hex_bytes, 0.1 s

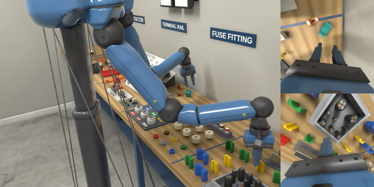R 382 653 835, -1 100 0, -97 0 23, 0. L 282 657 1692, 18 98 3, 98 -18 8, 36. Base. Camera 1623, -3 38 92, 100 8 0

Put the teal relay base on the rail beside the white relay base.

800800800800800800FF781D7FE80B7D38AB8969DF800800800
